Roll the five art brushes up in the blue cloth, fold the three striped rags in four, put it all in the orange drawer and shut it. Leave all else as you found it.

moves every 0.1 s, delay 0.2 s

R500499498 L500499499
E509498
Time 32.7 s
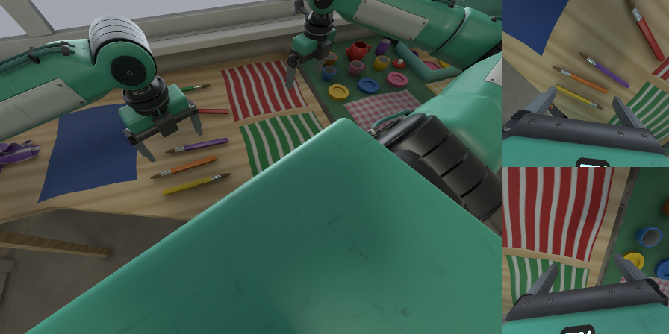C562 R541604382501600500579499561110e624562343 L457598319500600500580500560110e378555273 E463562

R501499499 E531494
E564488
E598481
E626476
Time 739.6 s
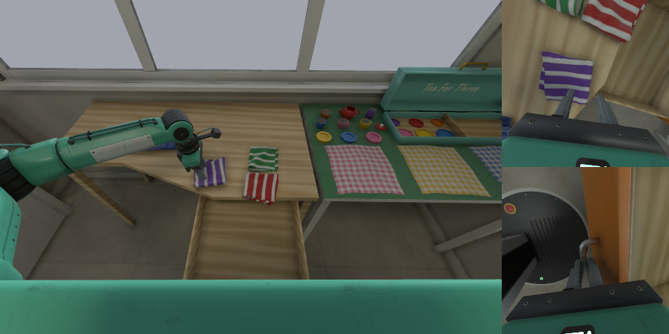C552 R495687259501597525499475597022e584655241 L459645359514599502513500401044e373583309 E500552

R500499499
R501497498500499501500
R501494497500499502500
R502491497500499504500
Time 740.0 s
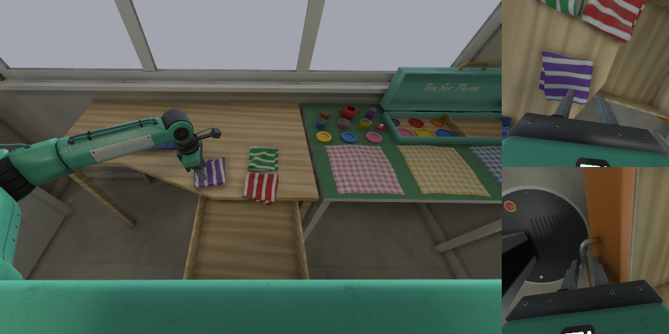C552 R495687259501597525498475597026e584655242 L459645359514599502513500401044e373583309 E500552

R503488495501498506500
R504485494501497508500
R504483494501497509500
R504484496500497510500
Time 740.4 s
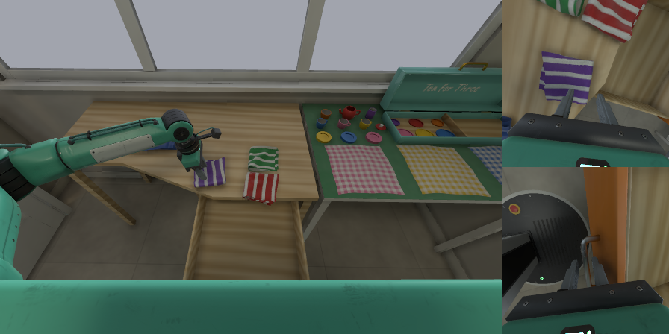C552 R496682257492596526497474596026e589654241 L459645359514599502513500401044e373583309 E500552

R504485497500497510500
R505486499499497511500
R505487500498497512500
R506488502497497515500
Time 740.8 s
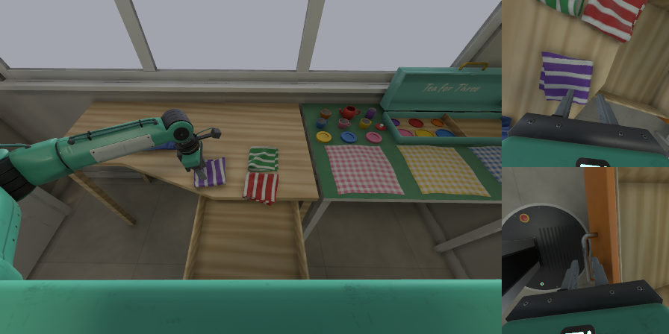C552 R497676256479595525497473596026e598651241 L459645359514599502513500401044e373583309 E500552

R507488503496497516500
R508488505495497516500
R507488506495497515500
R507490507495497512500
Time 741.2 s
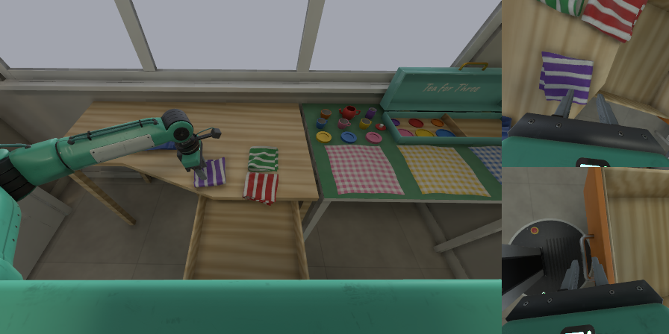C552 R499671257459589520498478597026e613644244 L459645359514599502513500401044e373583309 E500552

R506491508496498509500
R505494512496499505500
R504495516495499502503
R503496523494499500500
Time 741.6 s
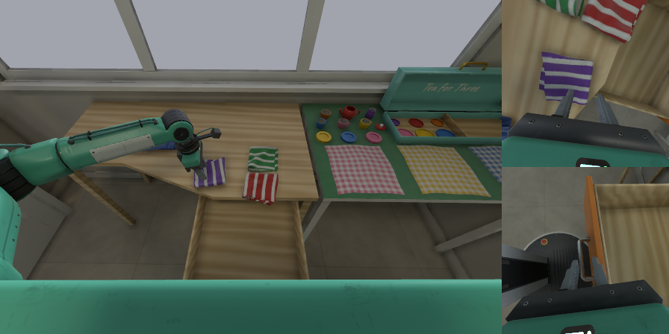C552 R502667261445583513498484599026e623637248 L459645359514599502513500401044e373583309 E500552

R503497529494499499504
R503497533494500499500e502490534
R503497534495500500500e502489532
R502497534496501500500
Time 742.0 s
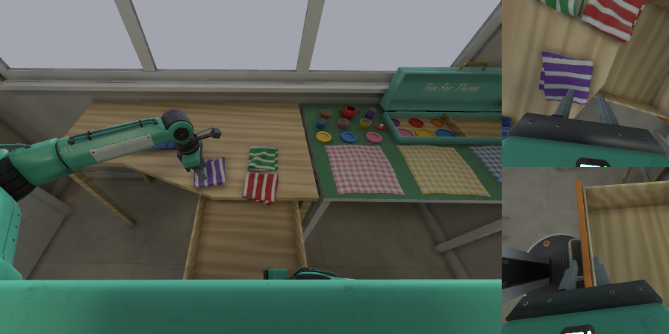C552 R503665271445583505496492600031e624634260 L459645359514599502513500401044e373583308 E500552

R501497532497502500500
R500495530498503499500
R499494529499504498504
R499492528499506496500
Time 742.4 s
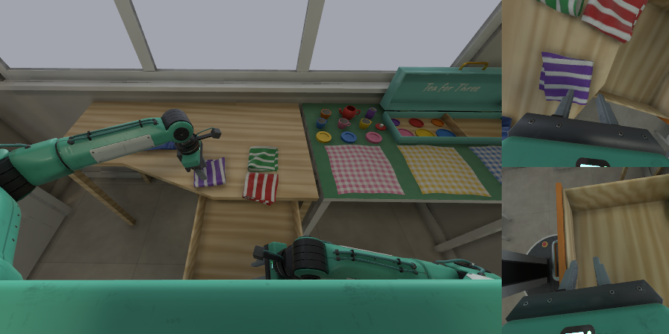C552 R504664285445583501498498600031e624631270 L459645359514599502513500401044e373583308 E500552

R499491527499508495500
R498490527499510494500
R498490526499511493500
R499493516499508495500
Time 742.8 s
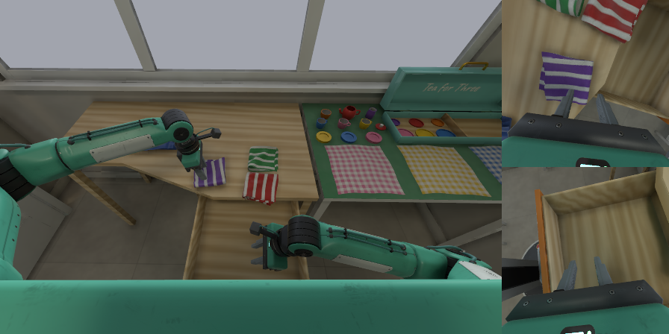C552 R503661297450587504507499600035e618631277 L459645359514599502513500401044e373583308 E500552

hold
hold
hold
hold
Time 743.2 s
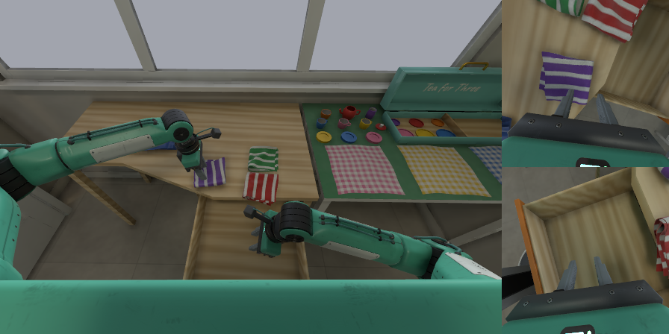C552 R503659302456589507516500599035e615632280 L459645359514599502513500401044e373583308 E500552

hold
R500500499
L500500499
R500500499
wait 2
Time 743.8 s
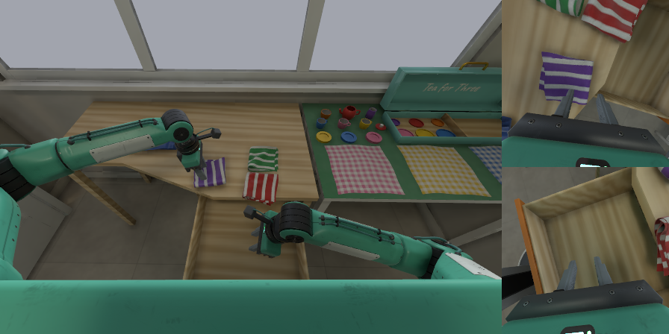C552 R503659302456589507516500599035e615632280 L458645359514599502513500401044e373583308 E500552

R501493510500506497500
R502487521500513494503
R501485526499516492500 L500499500
R499488525498516492500
R498490524497516493500
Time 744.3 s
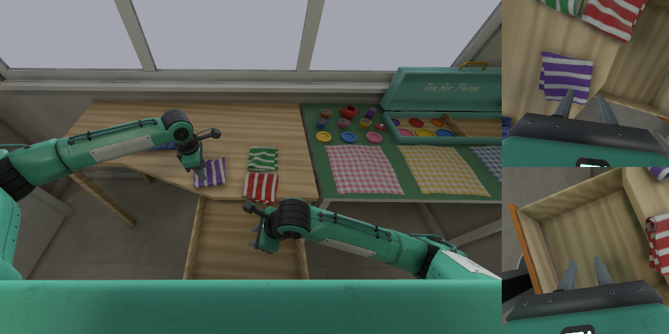C552 R503656309463592512530499595038e610633285 L458645359514599502513500401044e373583308 E500552

R499491523497515493500
R499492522497515494500 L500500498
R499494520497514495500
R499495519497514496503 L500501499
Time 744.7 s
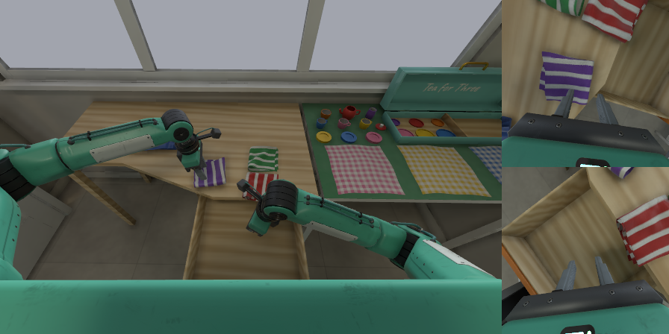C552 R503653319475596515550500586038e600633292 L458645359514599502513500401044e373583308 E500552

R500497519497515497500 L501501499
R500497519497516498500 L501502498500500501500
R500497519497516498500e489494514 L501502498
R499497519497517497500e492487520 L501502499
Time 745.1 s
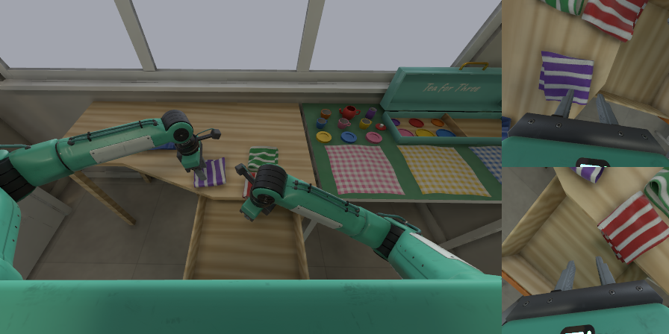C552 R502652326482597514566501575041e593633296 L458646359514599502513500401044e373583308 E500552

R500497520497518497500e494483522 L500502499
R499497519497518498500e496481523 L500502498
R500497518497518498500e498479523 L500503498500500501500
R500497518496519498500e497480522 L501503498
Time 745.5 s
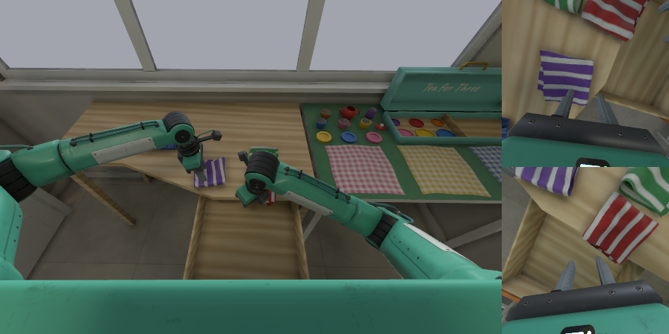C552 R502651335490599513582501557041e590627304 L458647358513599502513500401044e373584308 E500552

R500497518496519499500e496482519 L501502499
R499498517497518499500e495484516 L500502498500500501500
R500498516497518499500e495483515 L500502499
R500498515497518499500e496483515 L501503498
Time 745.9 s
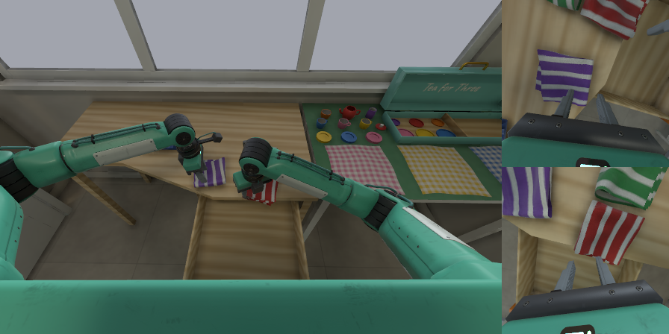C552 R501650342495599509594502533041e588619312 L458648358513599501513500401044e374584308 E500552

R501498514497517499503e496484514 L501503498
R500497514497515499500e494490509 L500502498500500501500
R500498512497514500500e492495505 L500502499
R499498510498513500500e495493506 L501502499
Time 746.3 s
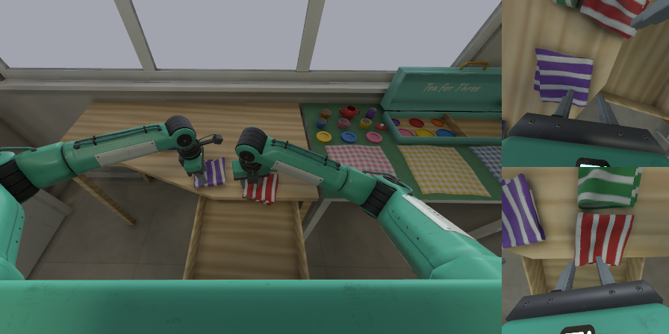C552 R501650349499600505600501508044e587614317 L458650358512599501513500401044e374585308 E500552

R500498509499511500500e498488509 L501502498
R501498508499509500500e498491507 L500501498
R501499506499508500500e497497503 L500501499500499501500
R500499504499506500500 L501501499
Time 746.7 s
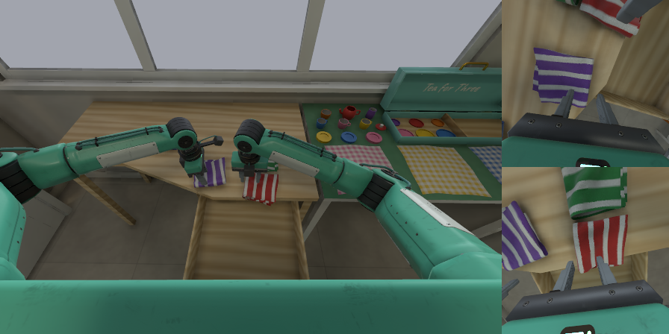C552 R500649353500600502600500491044e585610320 L458651357511599501513500401044e374585308 E500552

R500499502 L501501499
R501499500500501500500
hold
hold
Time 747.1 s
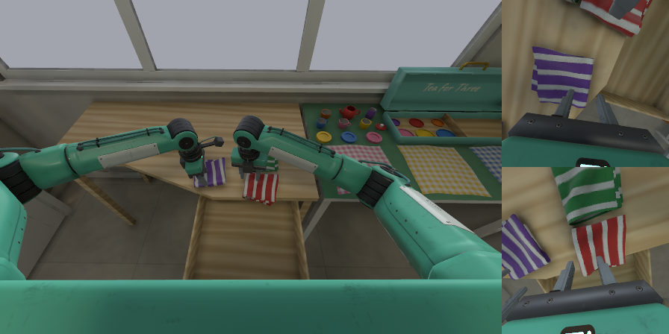C552 R500649355500600500599500484044e584610320 L458652357510599501514500401044e374586308 E500552

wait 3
R501499499
hold
hold
R501502499
R500506500
R500510500
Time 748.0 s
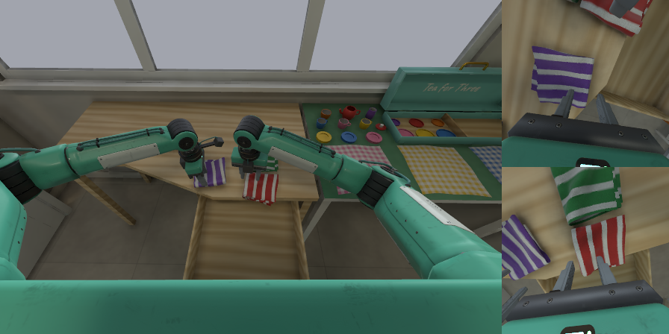C552 R501650355500600500599500484044e585610320 L458652357510599501514500401044e374586308 E500552

R500513499
R500514499500499500500
R500515500
R500514500
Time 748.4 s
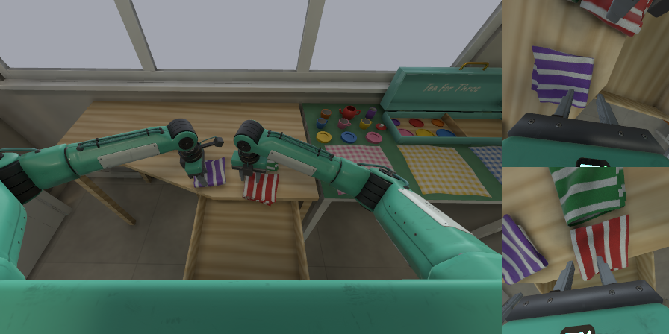C552 R500656355500600500599500484044e584612319 L458652357510599501514500401044e374586308 E500552

R500513499
R499509499500499500500
R500506499
hold
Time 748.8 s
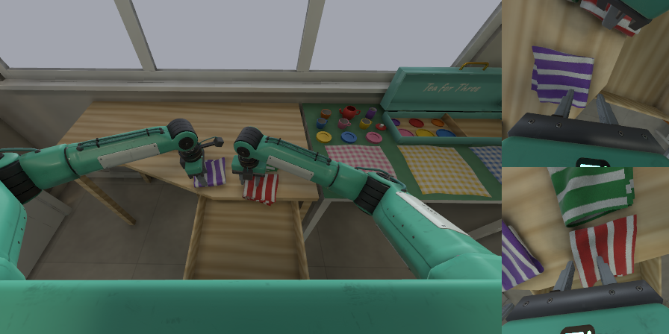C552 R500661355500600500599500485044e584614318 L458652357510599501514500401044e374586308 E500552

hold
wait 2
R500501499
R500502499
R501502499
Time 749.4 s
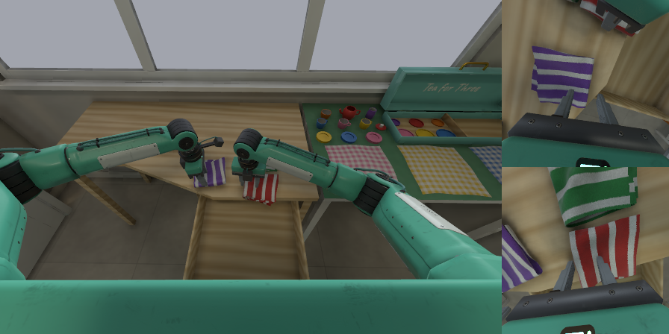C552 R500661355500600500599500485044e583615317 L458652357510599501514500401044e374586308 E500552

R501502500
R501502500
R500501499
hold
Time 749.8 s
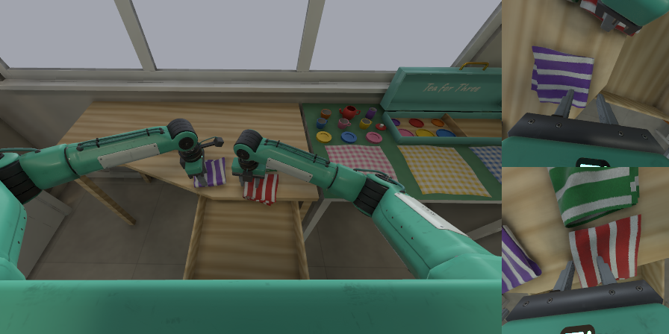C552 R500663356500600500599500485044e583615317 L458652357510599501514500401044e374586308 E500552

hold
hold
R501499499500500500490
hold
hold
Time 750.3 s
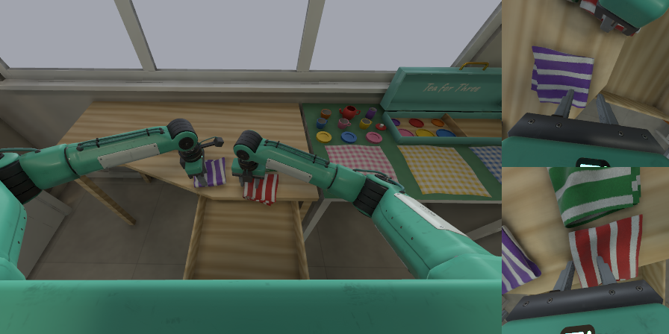C552 R500663355500600500599500485034e583615317 L458652357510599501514500401044e374586308 E500552

R501500499
R501501499501500500490
R500502499
R500502499500500500497
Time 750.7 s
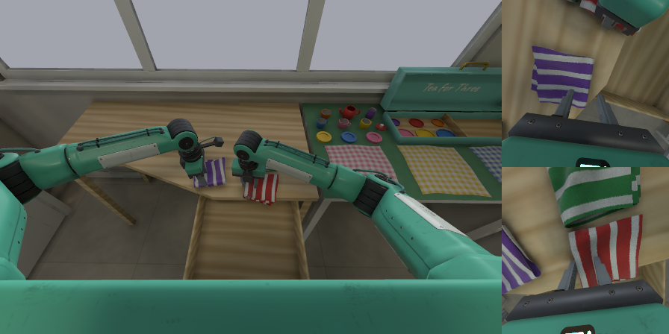C552 R500663355500600500599500485024e583615317 L458652357510599501514500401044e374586308 E500552

R501502499
R501502499
hold
R501502499500500501490
hold
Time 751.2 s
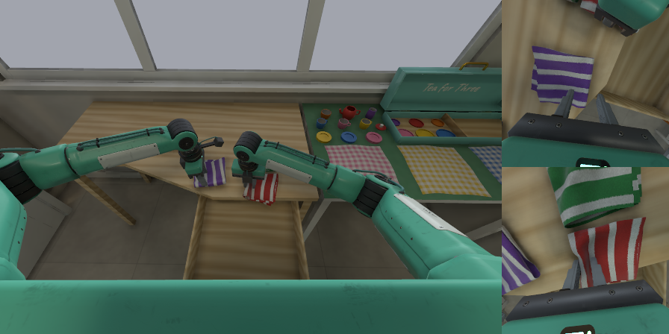C552 R500664356501600500599499485021e583615317 L458652358510599501514500401044e374586308 E500552

R500501499
R500501499500500500500
R501502499500500500494
R501502499500500500494
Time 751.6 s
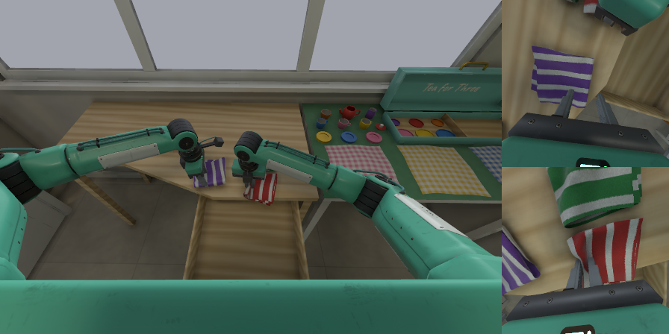C552 R500664356500600500599500485013e583616317 L458652358510599501514500401044e374586308 E500552

R500501499500500500495
R500501499500500500495
R500501499500500500495
R501501499
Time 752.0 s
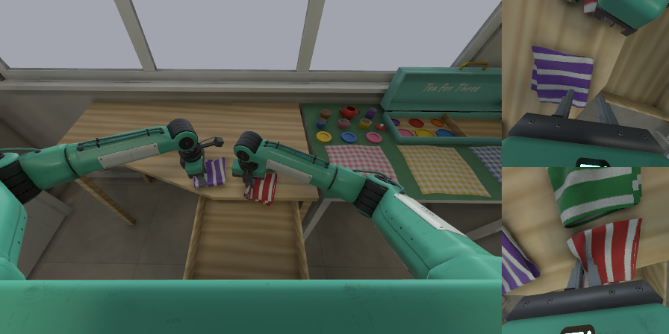C552 R500664356500600500599500485010e583615317 L458652358510599501514500401044e374586308 E500552

hold
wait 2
R501501499500500500490
hold
hold
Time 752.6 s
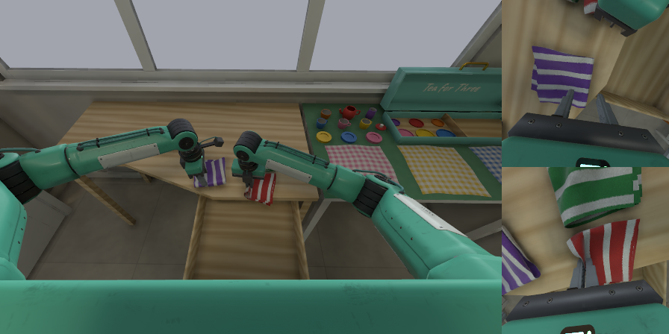C552 R500664356500600500599500485004e583615317 L458652358510599501514500401044e374586308 E500552

R501499499
R501496499
R501491500
R501488500
R501486500500500501500
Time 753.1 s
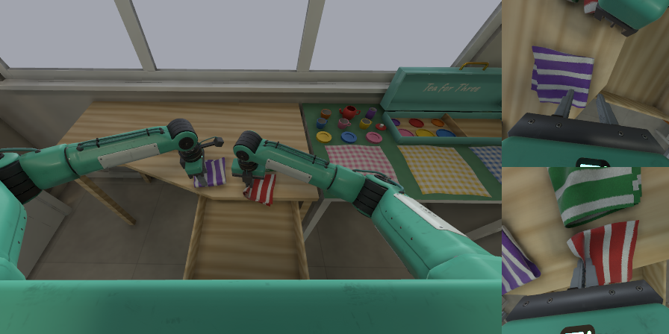C552 R500663355501600500599499485004e583615317 L458652357510599501514500401044e374586308 E500552

R501486500
R501487501
R500488500
R500490500
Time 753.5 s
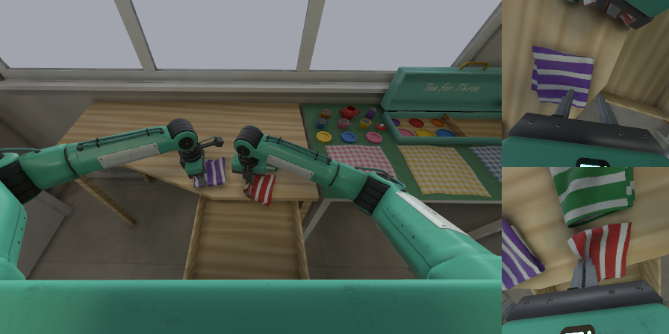C552 R500657356500600500599500485004e584613318 L458652357510599501514500401044e374586308 E500552

R500493499
hold
R501498499
hold
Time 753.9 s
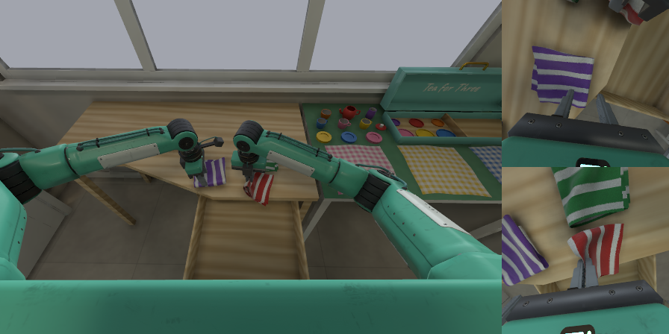C552 R500654356500600500599500485004e583613319 L458652357510599501514500401044e374586308 E500552

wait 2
R501494499
R502487498
R503480498
R505477497500499500500e506484509
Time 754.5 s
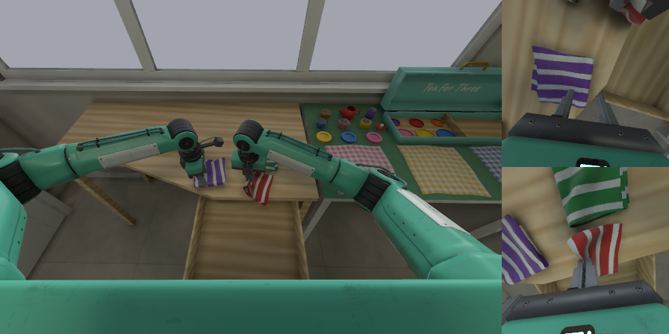C552 R500653356500600500599500485004e584612319 L458652357510599501514500401044e374586308 E500552

R506475497e510475513
R507475497e512472513
R507477496500499500500e511474511
R507479495e510481507
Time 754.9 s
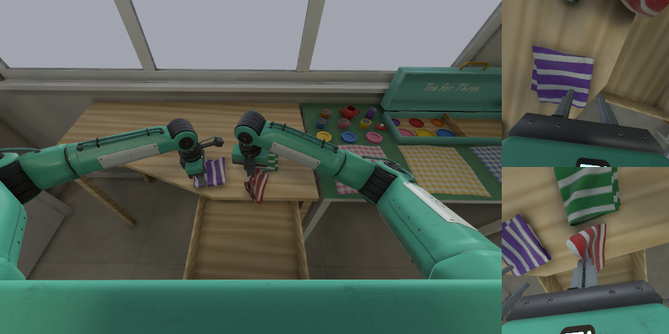C552 R502642355500600500599500486004e588603323 L458652357510599501514500401044e374586308 E500552

R508483494500499500500e509486504
R508489493499499500500e508488503
R508495491e510489502
R509498488500499500500e512492500
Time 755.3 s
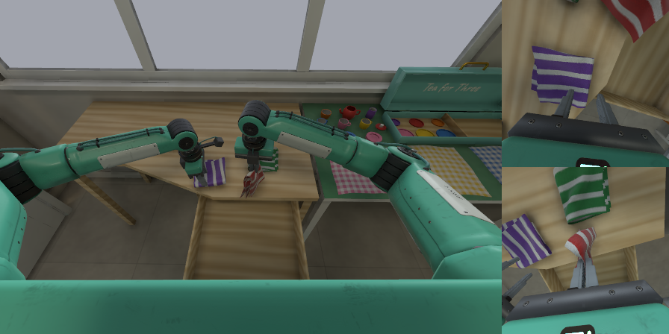C552 R505636353500600501599500488004e592596326 L458652357510599501514500401044e374586308 E500552

R509500483500498500500
R510500478500498500500
R511502473500498500500
R512502470500498500500
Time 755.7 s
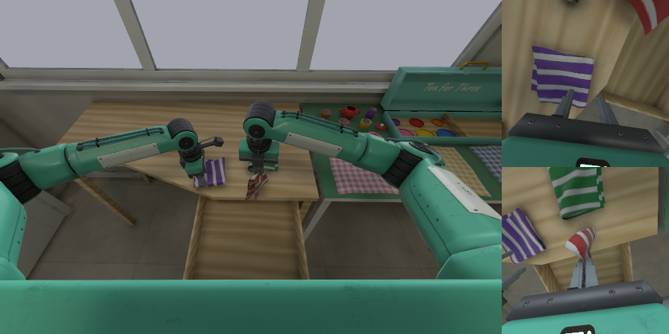C552 R508635348500600500599500490004e597595325 L458652357510599501514500401044e374585308 E500552

R513503468499498500500
R513503467499498500500
R513503467e516499492
R513503468500499500500e518489496
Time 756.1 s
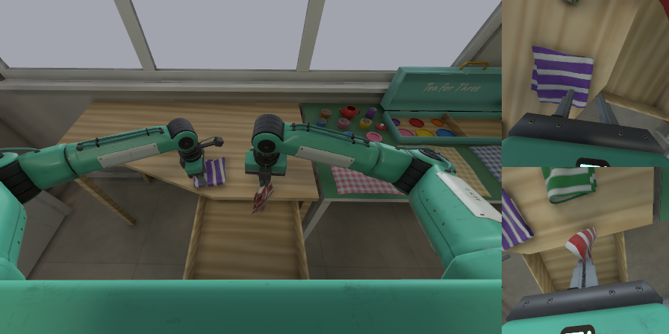C552 R513636336500600500600500493004e603598321 L458652357510599501514500401044e374585308 E500552

R513503470500498500500e517489496
R512504472
R512506474499499500500
R512509475500499500500
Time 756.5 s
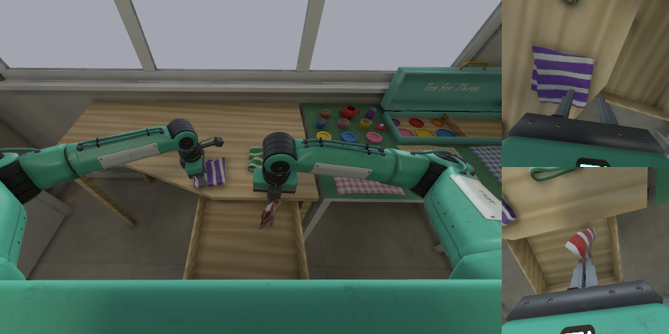C552 R518638323500600500600500495004e610595318 L458652357510599501514500401044e374586308 E500552

R514513474500498500500
R514516474500498500500
R514520474
R514522474500499500500
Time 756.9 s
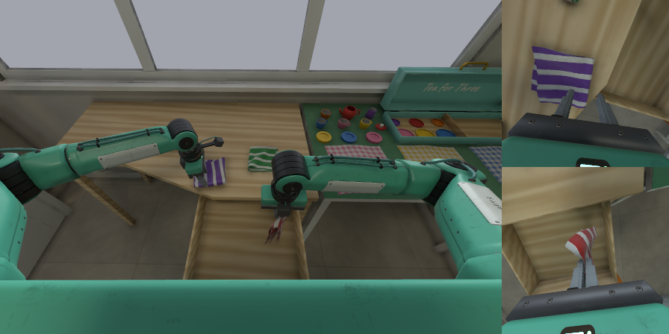C552 R523642313500600500600500497004e616599313 L458652358510599501514500401044e374586308 E500552

R515523474500498500500
R514523476
R513523478500499500500
R512521480500499500500
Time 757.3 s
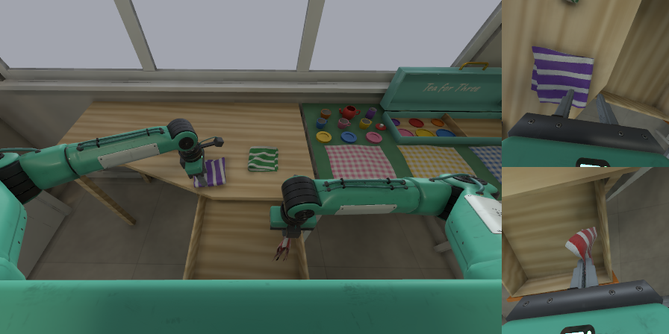C552 R530653301500600500600500499004e622603305 L458652358510599501514500401044e374586308 E500552

R510519482e510504487
R508516485500499500500
R506512490
R504507493
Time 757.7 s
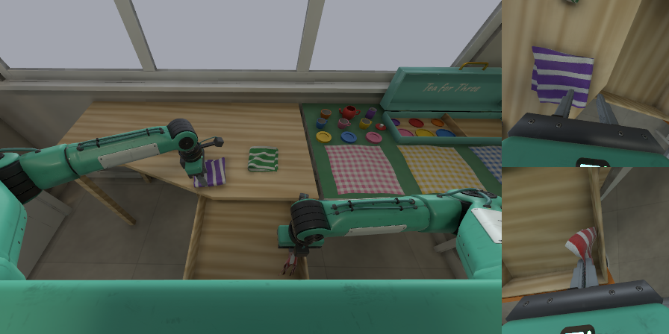C552 R534661294500600500600500500004e626606299 L458652358510599501514500401044e374586308 E500552

R502503496
hold
hold
hold
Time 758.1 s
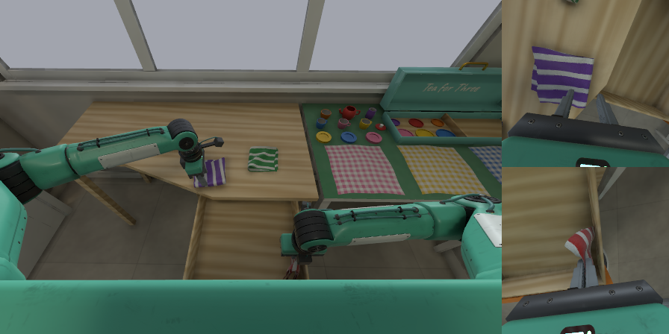C552 R535664293500600500600500500004e627607298 L458652358510599501514500401044e374586308 E500552

hold
hold
hold
hold
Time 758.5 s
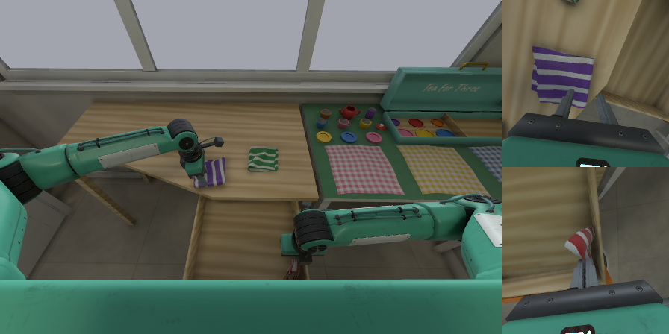C552 R535663293500600500600500500004e627607298 L458652358510599501514500401044e374586308 E500552

hold
R501500499500500497500
R502501499500500493500
R502502499500499490500
R502503500500499489500
R502504499500500488500
R502504499501500488500
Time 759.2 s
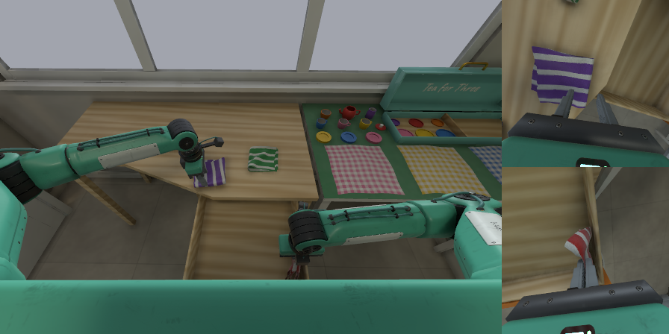C552 R536664293510600500600490501004e621609302 L458652358510599501514500401044e374586308 E500552

R502504499501500490500e480502514
R501504499500500492500e483497515
R499505499500500494500e485496514
R497505499500500496500e487497512
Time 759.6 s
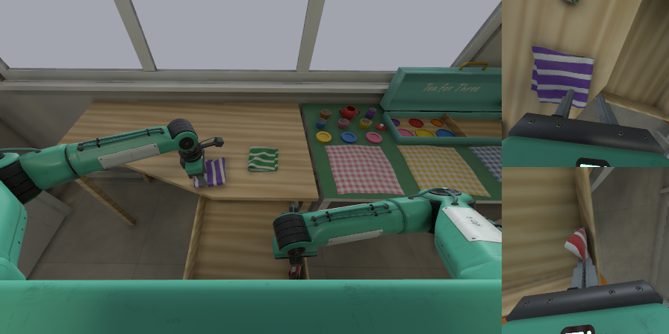C552 R536667292526597500597474501004e613610307 L458652358510599501514500401044e374586308 E500552

R494505499500500497500e487497511
R492505498500500498500e485498511
R490506499500500498500e483498511
R490506499500500498500e483498511
